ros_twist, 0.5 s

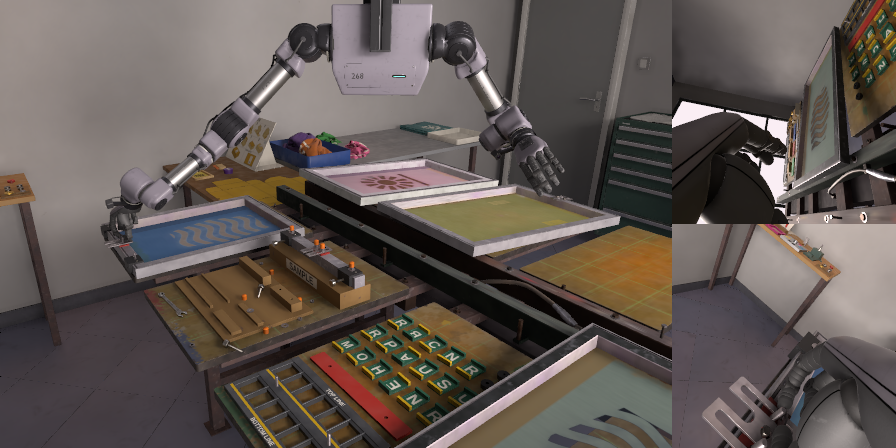R 264 -774 36, 5 -2 -100, -64 -77 -1, 5, tips 15 31 108, 22 59 109, 5 44 71, -11 40 64, -27 37 57. L 427 413 282, 42 53 -74, -90 36 -26, 96, tips 15 12 123, 26 -105 124, 5 -106 125, -16 -106 122, -40 -102 103. Base. Camera 1685 23 668, -93 -9 -36, -9 100 0

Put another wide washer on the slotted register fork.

right_twist: {linear: {x: -0.025, y: 0.011, z: 0.041}, angular: {x: 0.00, y: 0.00, z: 0.00}}
right_gripper: {position: 0.000}
right_thumb: {thumb_x: 0.000, thumb_y: 0.000, thumb_z: 0.000}
right_index: {index_x: 0.000, index_y: 0.000, index_z: 0.000}
right_middle: {middle_x: 0.000, middle_y: 0.000, middle_z: -0.011}
right_ring: {ring_x: 0.000, ring_y: 0.000, ring_z: -0.009}
right_little: {little_x: 0.000, little_y: 0.002, little_z: -0.005}
left_twist: {linear: {x: 0.000, y: 0.000, z: 0.000}, angular: {x: 0.00, y: 0.00, z: 0.00}}
left_gripper: {position: 0.096}
left_thumb: {thumb_x: 0.000, thumb_y: 0.000, thumb_z: 0.000}
left_index: {index_x: 0.000, index_y: 0.000, index_z: 0.000}
left_middle: {middle_x: 0.000, middle_y: 0.000, middle_z: 0.000}
left_ring: {ring_x: 0.000, ring_y: 0.000, ring_z: 0.000}
left_little: {little_x: 0.000, little_y: 0.000, little_z: 0.000}
cmd_vel: {linear: {x: 0.000, y: 0.000}, angular: {z: 0.000}}
